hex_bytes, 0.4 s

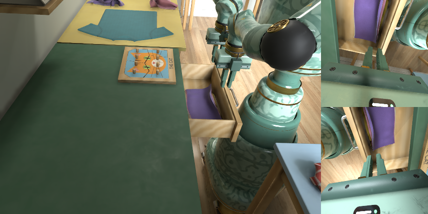R 253 475 873, -1 100 0, -100 -1 -2, 12. L 256 474 698, 0 100 -1, 100 0 3, 12. Base. Camera 1307, 3 65 76, 100 -5 0

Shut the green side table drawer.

841825839800800800E3D7907D07F0800800800DCD800800800
